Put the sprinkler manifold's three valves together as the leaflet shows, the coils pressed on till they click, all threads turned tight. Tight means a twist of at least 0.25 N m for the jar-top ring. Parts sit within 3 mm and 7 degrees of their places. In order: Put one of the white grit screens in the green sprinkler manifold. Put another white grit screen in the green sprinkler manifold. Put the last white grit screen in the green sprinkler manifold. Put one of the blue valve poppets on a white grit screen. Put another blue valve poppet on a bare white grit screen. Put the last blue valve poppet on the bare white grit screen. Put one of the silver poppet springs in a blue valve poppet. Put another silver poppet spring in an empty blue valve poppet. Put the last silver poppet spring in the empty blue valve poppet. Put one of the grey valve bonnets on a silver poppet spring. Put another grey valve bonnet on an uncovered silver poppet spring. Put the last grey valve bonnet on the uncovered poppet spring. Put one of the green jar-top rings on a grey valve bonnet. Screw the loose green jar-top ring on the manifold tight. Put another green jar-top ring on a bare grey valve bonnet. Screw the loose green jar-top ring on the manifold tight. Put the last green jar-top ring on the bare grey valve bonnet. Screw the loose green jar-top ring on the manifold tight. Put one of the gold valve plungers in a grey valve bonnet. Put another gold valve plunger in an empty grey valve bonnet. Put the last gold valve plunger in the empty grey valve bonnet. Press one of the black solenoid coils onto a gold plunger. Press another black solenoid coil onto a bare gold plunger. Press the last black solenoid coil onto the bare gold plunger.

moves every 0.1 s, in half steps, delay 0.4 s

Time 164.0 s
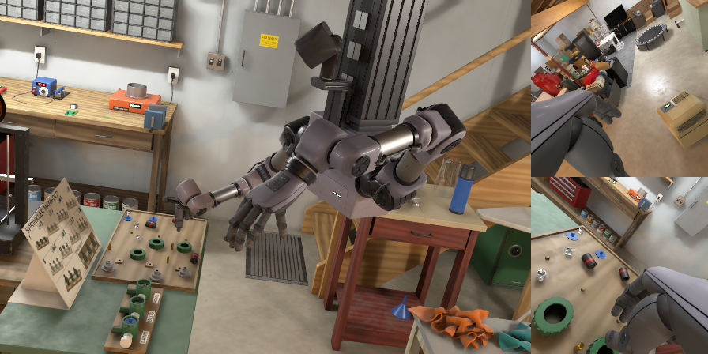C521 R457761771500600499494501600019t515529624i522564625m505564626r489540566l473537559e535696774 L517628506500600500586500551096t515512623i526395624m505394625r484394622l460398603e607575558

R510498608
R508498578500500500500
R506500542
R502500518
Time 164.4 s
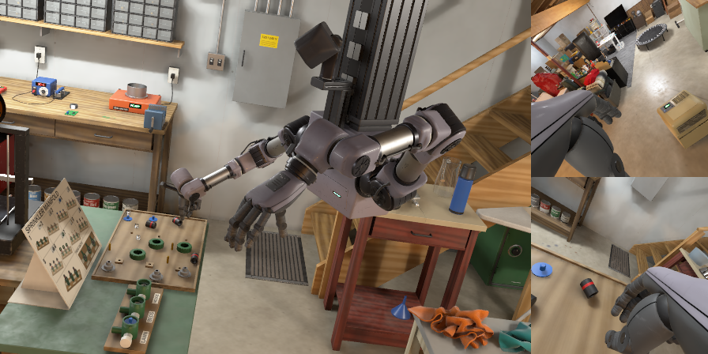C521 R460761797500600500532500595019t515529624i522564625m505564626r489540566l473537559e527681785 L517628506500600500586500551096t515512623i526395624m505394625r484394622l460398603e607575558

hold
hold
hold
hold
